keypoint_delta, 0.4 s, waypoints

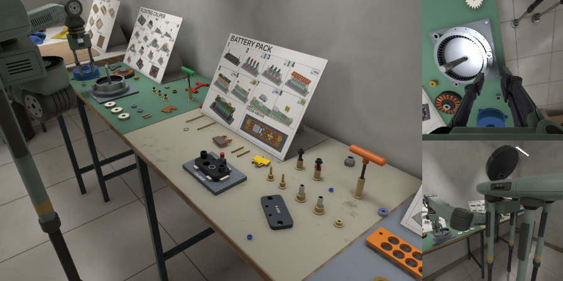R -544 459 1377, 1 100 -1, -91 0 -41, 34. Base. Camera 572, -3 52 86, 100 5 0

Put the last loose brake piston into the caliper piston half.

R435507581500500499498500505 B500500500
